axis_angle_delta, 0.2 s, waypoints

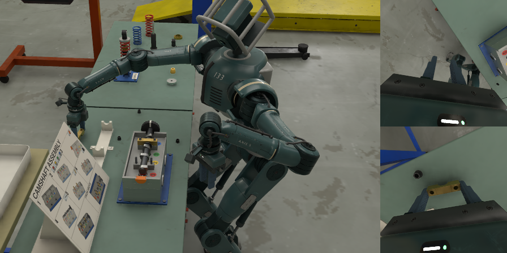R 628 -251 24, 0 0 -100, -47 -88 0, 75. L 298 451 242, 0 0 -100, 30 -96 0, 33. Base. Camera 728 1570 1229, -26 -79 -55, -95 30 2

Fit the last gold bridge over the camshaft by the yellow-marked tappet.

right position: -0.6 1.3 2.6; rotation: 0.00 0.00 -1.00 3.5; gripper: 6.8
left position: 0.0 0.0 0.0
base: 0.0 0.0 0.0
